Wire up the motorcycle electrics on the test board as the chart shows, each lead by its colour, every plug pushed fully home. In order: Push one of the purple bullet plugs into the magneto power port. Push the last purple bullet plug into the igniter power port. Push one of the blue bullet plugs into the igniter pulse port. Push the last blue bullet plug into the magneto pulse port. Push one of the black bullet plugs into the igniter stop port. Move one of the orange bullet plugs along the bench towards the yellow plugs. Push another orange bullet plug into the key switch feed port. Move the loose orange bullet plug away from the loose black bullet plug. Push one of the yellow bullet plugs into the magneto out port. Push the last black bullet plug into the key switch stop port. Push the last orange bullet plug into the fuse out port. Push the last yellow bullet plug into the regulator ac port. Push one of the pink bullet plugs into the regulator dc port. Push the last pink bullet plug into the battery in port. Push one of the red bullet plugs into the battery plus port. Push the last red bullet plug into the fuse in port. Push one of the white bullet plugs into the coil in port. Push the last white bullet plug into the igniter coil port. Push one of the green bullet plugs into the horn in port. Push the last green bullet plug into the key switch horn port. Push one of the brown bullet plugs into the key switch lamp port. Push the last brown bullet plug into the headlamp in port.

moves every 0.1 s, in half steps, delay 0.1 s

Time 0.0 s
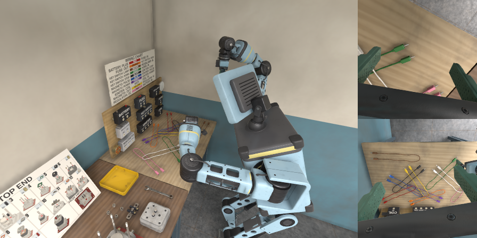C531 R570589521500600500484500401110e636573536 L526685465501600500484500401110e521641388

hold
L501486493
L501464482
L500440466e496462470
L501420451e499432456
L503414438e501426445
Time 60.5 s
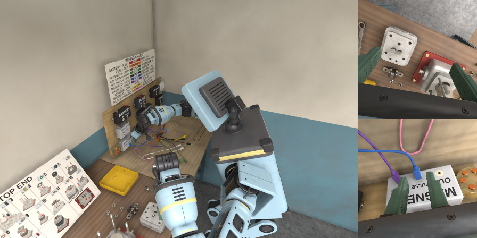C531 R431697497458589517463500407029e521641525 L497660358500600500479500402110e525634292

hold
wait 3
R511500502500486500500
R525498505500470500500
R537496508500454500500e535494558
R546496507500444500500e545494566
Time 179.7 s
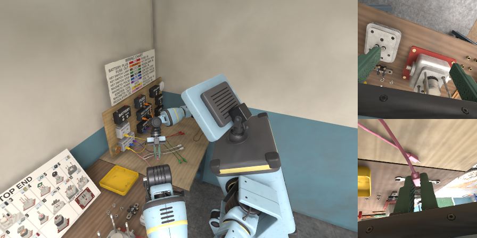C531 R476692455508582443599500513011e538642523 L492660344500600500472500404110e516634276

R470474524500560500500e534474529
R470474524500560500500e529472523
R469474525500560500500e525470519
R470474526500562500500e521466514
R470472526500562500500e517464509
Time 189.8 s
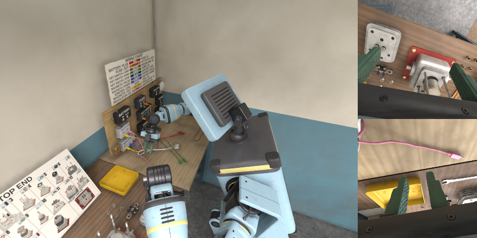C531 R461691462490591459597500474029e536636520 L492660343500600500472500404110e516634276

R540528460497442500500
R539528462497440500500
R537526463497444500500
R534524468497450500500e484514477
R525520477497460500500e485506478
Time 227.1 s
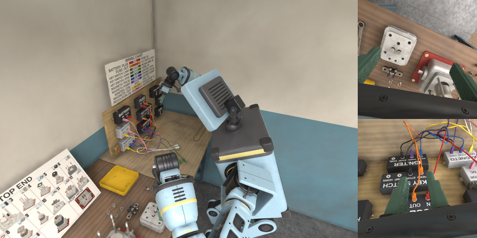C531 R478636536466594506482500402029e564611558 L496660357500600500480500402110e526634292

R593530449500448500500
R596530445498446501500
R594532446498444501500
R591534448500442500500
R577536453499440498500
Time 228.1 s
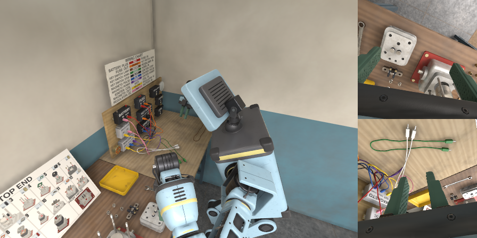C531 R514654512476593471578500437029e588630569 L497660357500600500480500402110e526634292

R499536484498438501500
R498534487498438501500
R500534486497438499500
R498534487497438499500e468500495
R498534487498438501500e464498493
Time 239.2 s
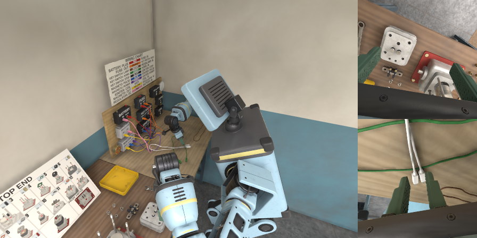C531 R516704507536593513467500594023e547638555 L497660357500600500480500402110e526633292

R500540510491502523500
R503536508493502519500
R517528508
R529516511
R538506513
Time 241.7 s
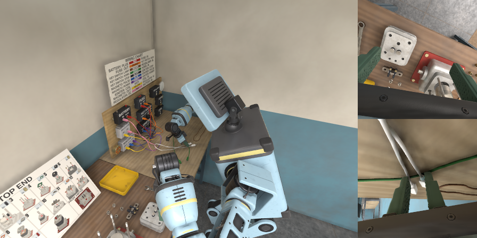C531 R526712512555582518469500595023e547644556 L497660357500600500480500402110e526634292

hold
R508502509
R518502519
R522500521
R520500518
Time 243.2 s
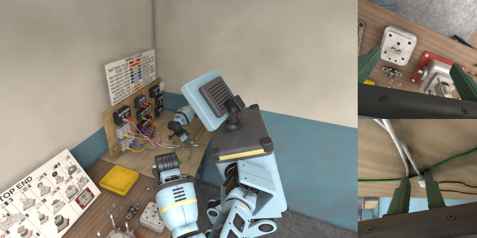C531 R530712517555582518469500595023e553644559 L497660357500600500480500402110e526634292

R520500518
R522500519
R520500515
R511500509
hold
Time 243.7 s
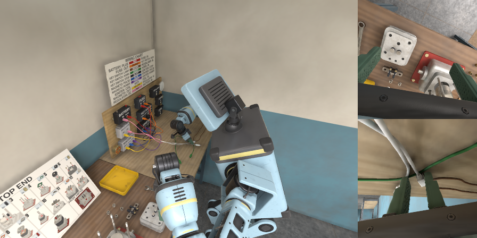C531 R535712520555582518469500595023e558644562 L497660357500600500480500402110e526634292

hold
R500502500500500500477
hold
hold
hold
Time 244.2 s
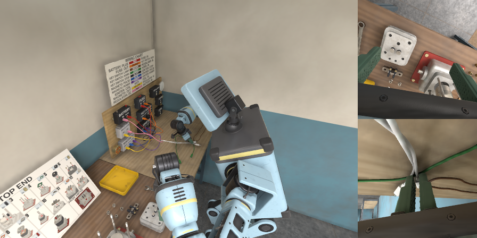C531 R535712521555582518469500595003e558644562 L497660357500600500480500402110e526634292

hold
hold
hold
hold
hold
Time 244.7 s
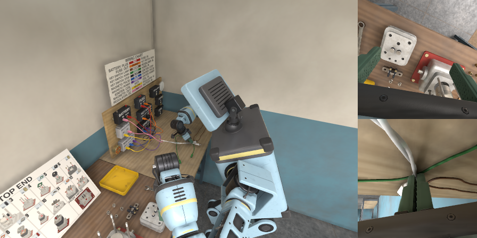C531 R535712521555582518469500595002e558644562 L497660357500600500480500402110e526634292

hold
hold
R500500500500500500521
hold
hold
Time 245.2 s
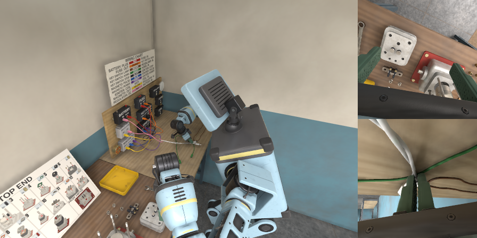C531 R535712521555582518469500595012e558644562 L497660357500600500480500402110e526634292

hold
R500492500
R497476499499500503500e504482502
R491462497497500507503
R478456493495500513500
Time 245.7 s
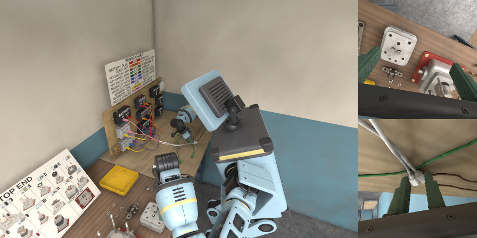C531 R534709520553583517469500595024e559642562 L496660357500600500480500402110e526634292

R473458492495500518500
R477468491496500515500
R487480495497500509500
R493492497
R497498499500500500503
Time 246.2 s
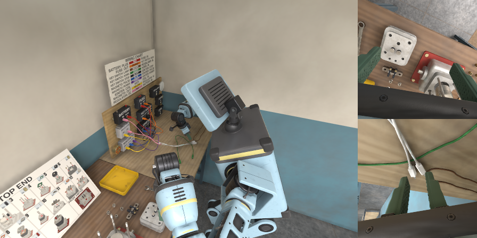C531 R529700519543589514469500595026e561638563 L497660357500600500480500402110e526634292

hold
hold
hold
hold
hold
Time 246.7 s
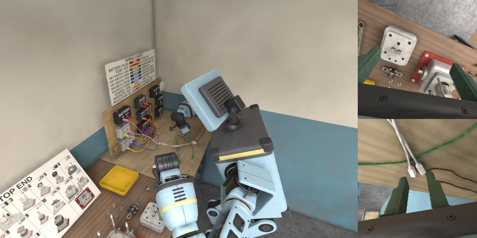C531 R529700519543589514469500595029e561638563 L497660357500600500480500402110e526634292

hold
hold
hold
hold
R500510500497494507497
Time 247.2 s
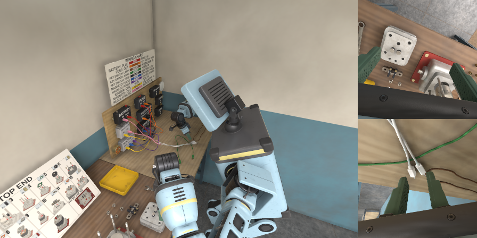C531 R529700519543589514469500595029e561638563 L497660357500600500480500402110e526634292

R497520499495488513500
R497526499492482517500
R499530498492480520497
R499532498490480521500
R501532497489482519500
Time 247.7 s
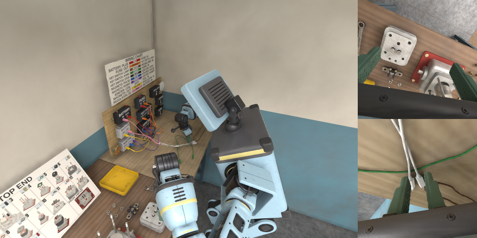C531 R528706518528595514456500590023e565640565 L497660357500600500480500402110e526634292

R507532503490490514500
R516530509494496509500
R527518515499500503500
R536506521502500496500
R533500521505500489500
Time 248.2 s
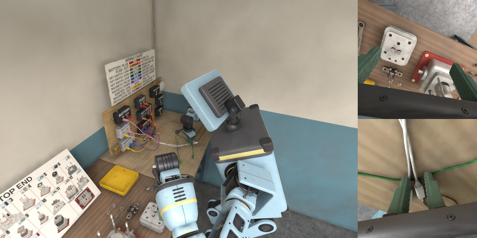C531 R533713521519598511450500586023e575643568 L496660357500600500480500402110e526634292

R525500515510500483500e490492500
R513500508514500478500
R505498504516500474500
R502498503515500473500
R502498503516500474500
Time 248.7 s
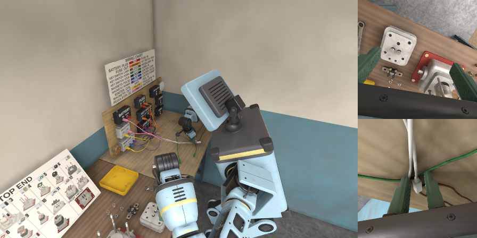C531 R537713524536591521450500586023e571643567 L496660357500600500480500402110e526634292

R503498501514500478500
R503498501510500483500
hold
R500500500
hold
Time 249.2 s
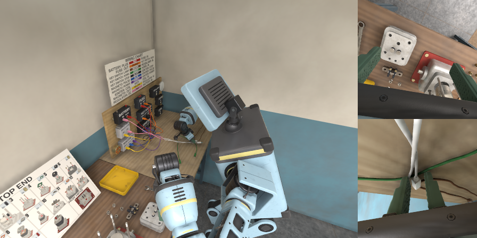C531 R538712524549582529450500586023e560643563 L496660357500600500480500402110e526634292

hold
hold
hold
hold
hold
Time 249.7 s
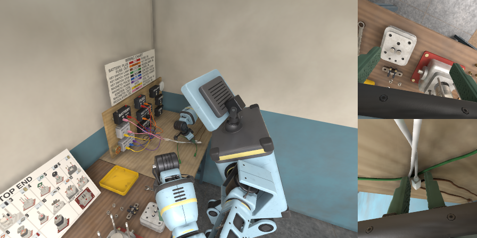C531 R538712524549582529450500586023e560643563 L497660357500600500480500402110e526634292

hold
R512500507
R522500511
R527502511
R523502509
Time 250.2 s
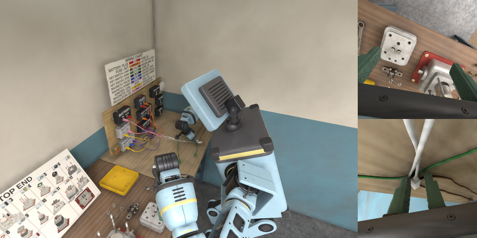C531 R541712525549582529450500586023e563643564 L496660357500600500480500402110e526634292

R513500505
hold
hold
R501502502
hold
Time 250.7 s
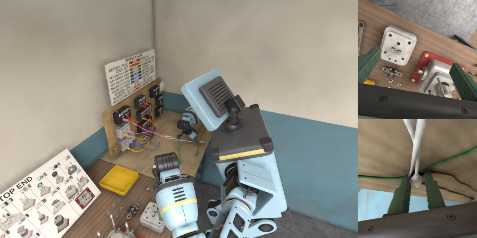C531 R543712526549582529450500586023e566644565 L496660357500600500480500402110e526634292

hold
hold
hold
hold
R508500504
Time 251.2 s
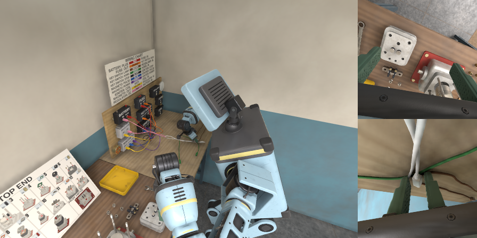C531 R543712526549582529450500586023e566644565 L496660357500600500480500402110e526634292

R514500507500500500477
hold
hold
hold
hold
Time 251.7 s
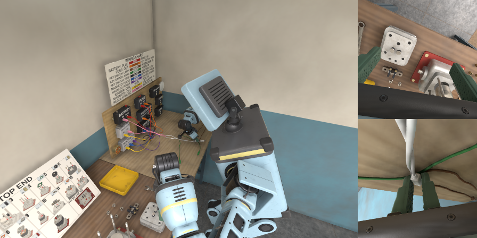C531 R545712527549582529450500586015e568644566 L497660357500600500480500402110e526634292

hold
hold
hold
hold
hold
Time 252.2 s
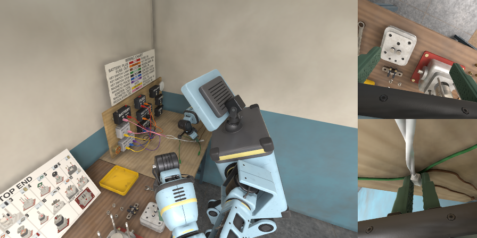C531 R545712527549582529450500586015e568644566 L497660357500600500480500402110e526634292

hold
R501502502500500500510
R501500502500500500508
hold
R500500500
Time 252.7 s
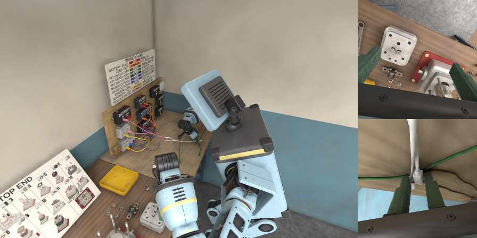C531 R545712527549582529450500586023e568644566 L497660357500600500480500402110e526634292

R499492498
R498474497
R488460493496500505504
R478456489492500513500
R477460487491500516500
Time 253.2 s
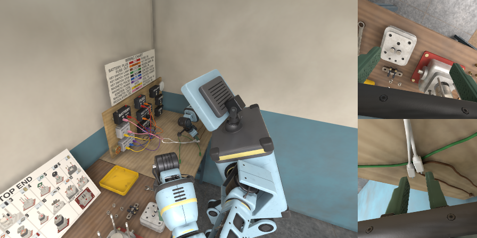C531 R543706526547584527450500586027e569642566 L497660357500600500480500402110e526634292

R482470488492500513500e508480502
R487480492496500508500
R495492496498500504500
hold
hold
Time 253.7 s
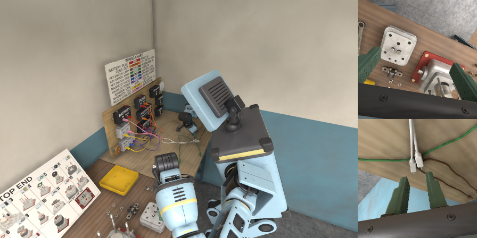C531 R539700524539589523450500586027e571638567 L497660357500600500480500402110e526634292

R500500500
R508506502500504500500
R526516506500512500500
R543524510498520501495
R553528510499524503500
R547534509499520503500
